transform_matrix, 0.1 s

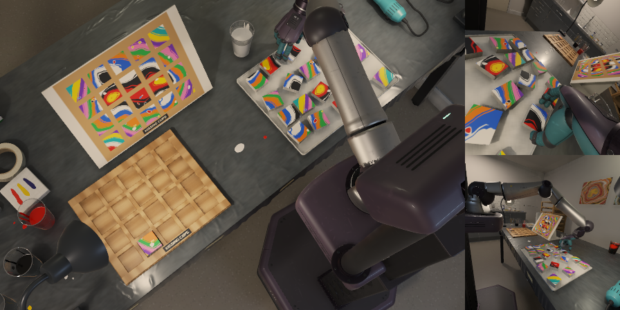R 582 -121 39, 0 0 -100, -36 93 0, 58, tips 15 10 124, 23 83 126, 6 84 125, -10 41 66, -21 39 59. Base. Camera -64 463 1448, 29 -17 -94, -51 -86 0
matrix: -0.932 -0.361 0.001 0.582 -0.361 0.932 -0.003 -0.121 0.000 -0.004 -1.000 0.039; gripper: 0.058; thumb: 0.015 0.010 0.124; index: 0.023 0.083 0.126; middle: 0.006 0.084 0.125; ring: -0.010 0.041 0.066; little: -0.021 0.039 0.059
base: 0.000 0.000 0.000

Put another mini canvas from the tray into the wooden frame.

matrix: -0.933 -0.361 0.003 0.582 -0.361 0.933 -0.004 -0.122 -0.002 -0.005 -1.000 0.027; thumb: 0.015 0.009 0.124; index: 0.023 0.083 0.125; ring: -0.010 0.040 0.066
